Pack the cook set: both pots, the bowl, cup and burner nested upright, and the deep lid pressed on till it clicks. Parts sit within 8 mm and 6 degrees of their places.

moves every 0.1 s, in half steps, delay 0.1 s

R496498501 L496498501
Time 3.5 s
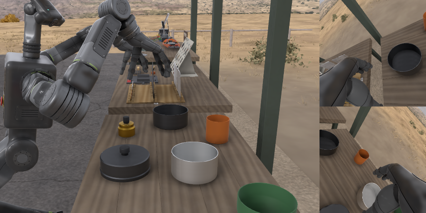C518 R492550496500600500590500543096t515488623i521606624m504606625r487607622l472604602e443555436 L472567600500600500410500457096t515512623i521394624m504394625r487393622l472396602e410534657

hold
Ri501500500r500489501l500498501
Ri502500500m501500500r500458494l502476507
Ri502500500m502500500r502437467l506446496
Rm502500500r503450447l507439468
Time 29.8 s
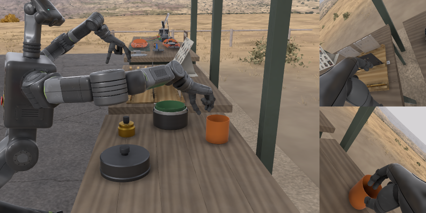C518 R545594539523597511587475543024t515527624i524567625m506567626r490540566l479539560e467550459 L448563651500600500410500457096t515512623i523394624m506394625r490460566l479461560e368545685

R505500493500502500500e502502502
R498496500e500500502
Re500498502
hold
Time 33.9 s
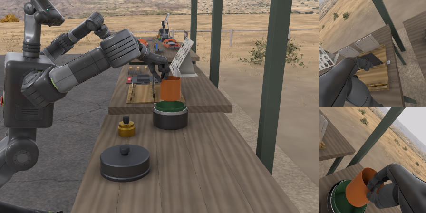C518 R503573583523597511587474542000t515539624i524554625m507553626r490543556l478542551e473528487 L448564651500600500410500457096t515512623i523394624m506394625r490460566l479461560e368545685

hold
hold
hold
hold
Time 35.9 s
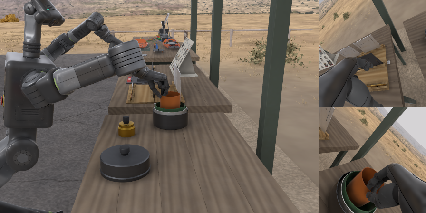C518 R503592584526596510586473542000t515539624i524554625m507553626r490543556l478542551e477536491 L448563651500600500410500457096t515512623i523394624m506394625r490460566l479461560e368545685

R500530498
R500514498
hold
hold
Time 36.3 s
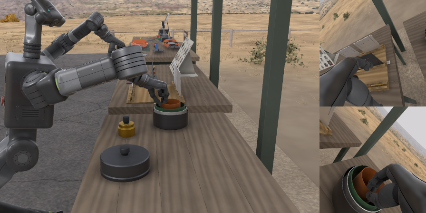C518 R503600584526596510586473542000t516539624i523554625m508553625r490543556l478542551e478539492 L448563651500600500410500457096t515512623i523394624m506394625r490460566l479461560e368546685

hold
Rt500508498i499497499m498494498 L504508473500504498500t500495501i500509501m500506500
Rt499500500i500499500m500499500 L509518444502508498500t500489501i500514501m500511500
Rt500499500i500501500m500501500 L514524421502512498500t500489501i501514500m500512500
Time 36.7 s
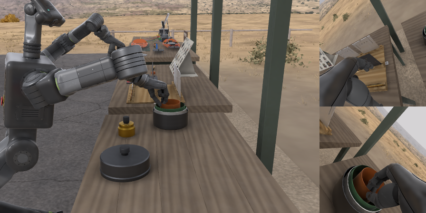C518 R503600584526596510586473542000t515539624i523554625m508553626r490543556l478542551e478539492 L449565647501600500409500458096t515509624i523400625m506397625r490460566l479461560e369546685

Rt500499499i500502499m501502499 L516528408502514498500t500487500i501511500m500512500e550490484
Rt500499499m500502499 L515532404502516498500t500488500i500512500m500512500e554490481
R498494498t500498500i500503500m500503500 L515532404500516498500t500488500i500513500m500512500e561494476
R498476498t500491500i500509501m501510500r500498503l501498502 L517534404500516498500t500487500i500511500m500512500e568498471
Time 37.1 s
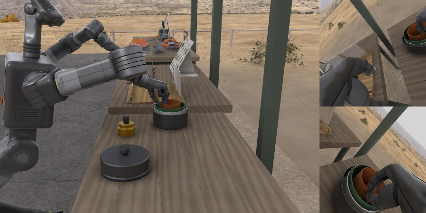C518 R503600584526596510586473542004t515537624i523556624m509555625r490543556l478542551e478539492 L452572628502600501405503468063t515493624i524417625m506413625r490460566l479461560e379544682

R501454494i500509501m499511500r500497504l500499503 L517532406500516498500t500489500i500505500m500510500
R513442470499500504500t500493500r500498507l501498505 L515532404499516496500t500497500i500503500m500505500
R525436443495500509500i500503500m498503500l500499503 L515532404499514496500t500498500m500503500
R536438423496500513500r500499503 L515532404502514498500t500498500i500502500
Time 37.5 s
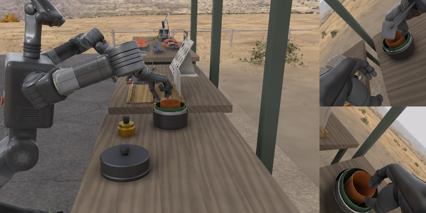C518 R505590579524597509587475542023t515528624i523565625m508566625r490540562l478540555e476536488 L456579608504600501402504480044t515483624i524425625m506424625r490460566l479461560e395544674

R539444417496500513500m499500500r500500502l500500502 L515532406502516498500t501487498i499507499m500507498r500499498l500500498e566500447
R541446414496500513500r500500502 L515534406499516496500t500499500i500501500m500501500r500499500l500500499e564506443
R541446414494500513500r500500502 L515532406499516496500i500498500l500500501e562508442
R541450414494500513500r500500502l500500502 L516532408500514498500t499505501r500500501l500500501e561512436
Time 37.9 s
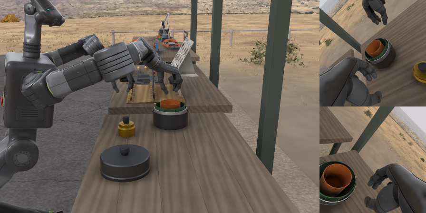C518 R514579561514599506589485543024t515527624i523566625m507566625r490540565l478540557e470535471 L460587587506600501401506491034t516477624i523429625m506428625r490459565l479461559e410544663

R543448414494500511500 L516530408499514496500e556514432
R541450414494500511500 L514532409497516496500e550518431
R538454419494500511500l501499501 L513530415499514496500e543516437
R530462432495500509500 L511524431500512498500e534514444
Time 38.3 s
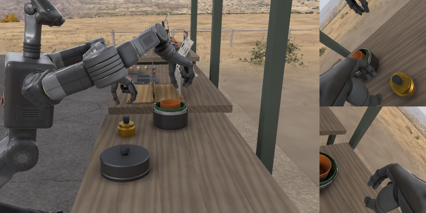C518 R523568542505600502590495543024t515527624i523566625m507566625r490540566l478540559e464536462 L464594567508600500400508502040t515481625i524426625m506426625r490459566l478461560e422547648

R522470450497500507500 L506516450500508498500e522510462
R510482476 L502508475498504498500e511506478
R501492494 L499500492
hold
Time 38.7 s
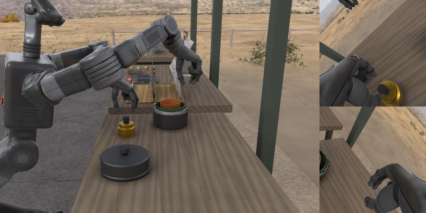C518 R527563533500600501590500543024t515527624i523566625m507566625r490540566l479539560e463537459 L466597557509600499401509507040t515481625i524426625m506426625r490459566l478461560e427549639

hold
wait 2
R496496503
hold
hold
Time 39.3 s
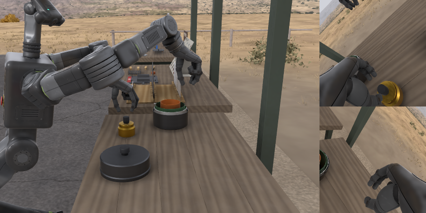C518 R527564533500600500590500543024t515527624i523566625m507566625r490540566l479539560e463537459 L466598557509600499401509507040t515481625i524426625m506426625r490459566l478461560e427549639

hold
L498512502t500493500i500504500m500505500
L498524502
L498532502t500494500i500504500m500505500
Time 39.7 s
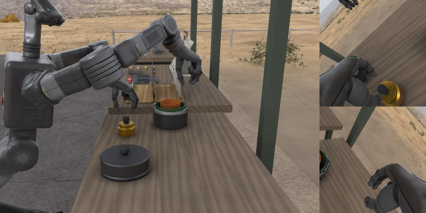C518 R527564533500600500590500543024t515527624i523566625m507566625r490540566l479539560e463536459 L466599558509600499401509507038t515479625i524427625m506427625r490459566l478461560e427550639

L498532500t500495500i500504500m500505500
L496524501t500495500i500504500m500505500
L496516501t500495500i500504500m500505500
Lt500501500i500504500m501505500
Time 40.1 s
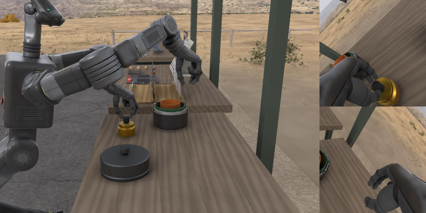C518 R527564533500600500590500543024t515527624i523566625m507566625r490540566l479539560e463536459 L466605558509600499401509507024t515472625i524432625m506434625r490459566l478461560e428554639

Li500504500m501500500
Li500505500
Li500502500
Lt500494499m499504499
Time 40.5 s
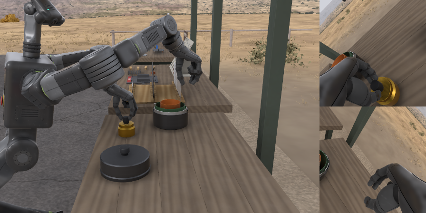C518 R527564533500600500590500543024t515527624i523566625m507566625r490540566l479539560e463536459 L466606558509600499401509507022t515473625i524436625m507435626r490459566l478461560e428555639

L498494502t501491498i499501499m499505499r500500497l501500497
L498478502t500493498
L501458504i499503499r500500497
L511436508t500493498i500504499m500504498r500500497l500500498
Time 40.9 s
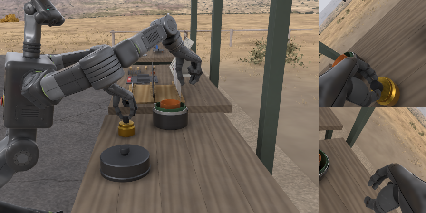C518 R527564533500600500590500543024t515527624i523566625m507566625r490540566l479539560e463537459 L466605558509600499401509507020t515471624i523436625m506437626r490460564l479461557e428554639

L525422518t500492498m500505498l500500498e487458510
L541422530t501490498i500504499r500500497l501499498e484460515
L555428538t501489498i499505499m500506498r500500497l501499498
L564436545l500499498
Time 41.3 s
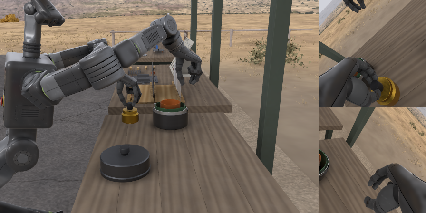C518 R527564533500600500590500543024t515527624i523566625m507566625r490540566l479539560e463537459 L472590561509600499401509507019t515471624i524437625m506437625r490460561l479460555e425546642

L568444548t500489497r500499497l500500498
L571452549l500499498
L573458549
L575464551e501496496
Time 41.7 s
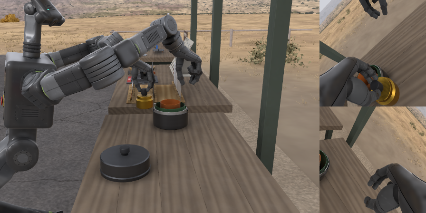C518 R527564533500600500590500543024t515527624i523566625m507566625r490540566l479539560e463537459 L487578571508600499401508507019t515471624i523437625m506437625r490459557l479459552e423544644

L577470552r500499499l500499499e503494491
L577480552
L573492549
L552508536r499499499
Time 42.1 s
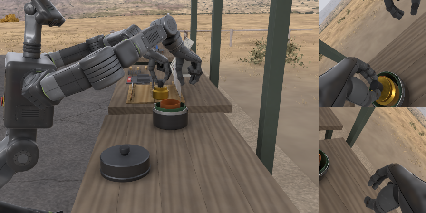C518 R527564533500600500590500543024t515527624i523566625m507566625r490540566l479539560e463537459 L504573582508600499401508507019t515471624i523437625m506437625r490458556l478458551e424544643

L532520525
L514516510
hold
hold
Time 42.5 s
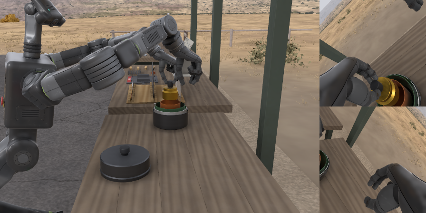C518 R527564533500600500590500543024t515527624i523566625m507566625r490540566l479539560e463537459 L513576588508600499401508507019t515471624i523437625m506437625r490457556l478458551e426547641

hold
L496508503500500498500
L494522503
L494536503
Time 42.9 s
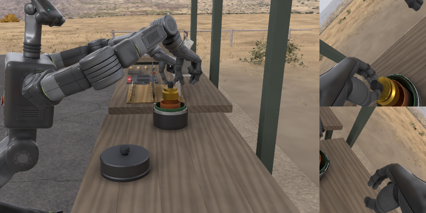C518 R527564533500600500590499543024t515527624i523566625m507566625r490540566l479539560e463537459 L513577588509600499401509507019t515471624i523437625m506437626r490457556l478458551e425548642

L496546501
L498556500e501526506
L498562500e501528506
L496560503e503532506
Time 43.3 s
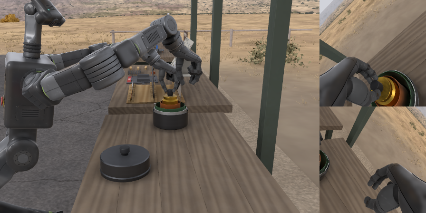C518 R527564533500600500590500543024t515527624i523566625m507566625r490540566l479539560e463537459 L513587588509600499401509507019t515471624i523437625m506437626r490457556l478458551e426553644

L496558501e503532504
L498546500
L498532500
L496516501
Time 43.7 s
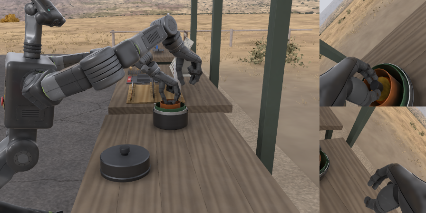C518 R527564533500600500590500543024t515527624i523566625m507566625r490540566l479539560e463537459 L513600588509600499401509507019t515471624i523437625m506437626r490457556l478458551e426559645

hold
hold
R477510483t500497500i500503500m500503500 Lt500492498i500504499m500505498
R456524465t500491500i500509500m500509500 Lt500497499i500501499m500502499
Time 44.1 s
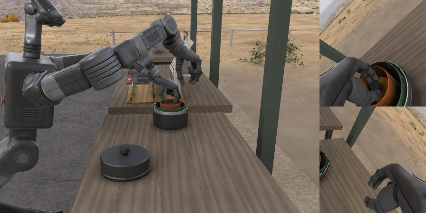C518 R527564533500600500590499543024t515527624i523566625m507566625r490540566l479539560e463537459 L513602588509600499401509507019t515471624i523437625m506437626r490457556l478458551e426560645

R439534447t500490500i500510500m500510500 Lt500501500i500499500m500499500
R430538440 Lt500501500i500498500
R427542439 Lt500502500i500498500m500498500
R427542439 L498494502t500502500i500497500m500497500
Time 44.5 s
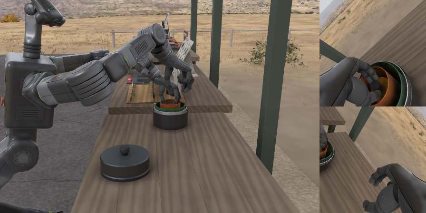C518 R516571523501600501590499543043t515518624i523576625m507576625r490540566l479539560e455546447 L513602588509600499401509507022t515473625i524436625m506436626r490457556l478458551e426560645

R427542439 L498478502t500502500
R429540438 L497458505i500498500m500497500r500502502l500501501
R427540437 L489442520m500499500r500502506l501502505
R427542437e424584468 L483436543500500502500r500500505l500502503
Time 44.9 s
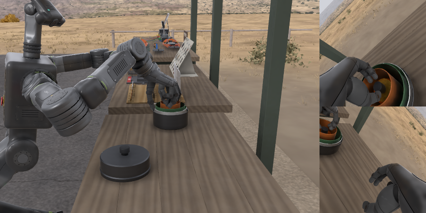C518 R501581509501600501590499543045t515517624i523577625m507577625r490540566l479539560e442562435 L513598588509600499401509507027t515474624i524433625m506433626r490458556l478458551e426558645

R427542437e422592478 L475442569r500500503l501502505
R428542441e417594487 L469454584500500502500r500500502l500501504
R427542439498500502500e410592494 L466462592501500504500r500500502
R432540442e412584504 L466464592r500500502
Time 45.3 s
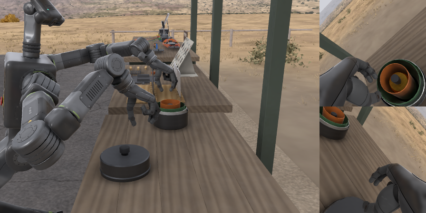C518 R485590495501600501590499543045t515517624i523577625m507577625r490540566l479539560e424582429 L508586601508600499401508507027t515475624i524432625m506432626r490459562l478461557e419553654

R446532452e418556505 L466462591501500504500r500500502l501500502e453486548
R460522464e430528503 L466466592r500500502e453486546
R477510481e460508500 L466466594501500504500r500500502
R491502495 L464468595
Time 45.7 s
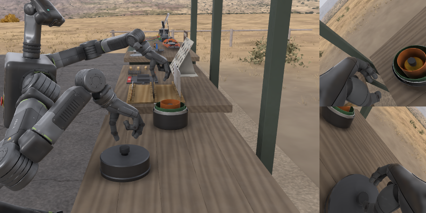C518 R473598485500600500590499543045t515517624i523577625m507577625r490540566l479539560e406595430 L501579621506600500400506507027t515475624i524432625m506432626r490459564l479461559e409551665

L466466594501500504500r500501501
L466468594
L466468594501500504500
L464468593e463488522
